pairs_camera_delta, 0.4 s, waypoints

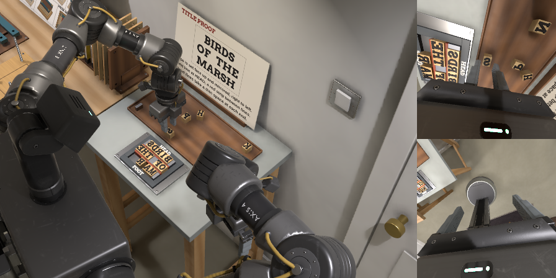R 40 186 1235, -1 61 79, 51 68 -52, 110. L -124 -44 1859, -2 62 79, 68 -57 46, 27. Camera 2347, 1 -61 -79

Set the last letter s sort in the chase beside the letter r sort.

R: position x=+0 y=+0 z=+0 rotation rx=+0.0 ry=+0.0 rz=+0.1 | L: position x=+1 y=+2 z=+3 rotation rx=+0.0 ry=-0.1 rz=-0.1
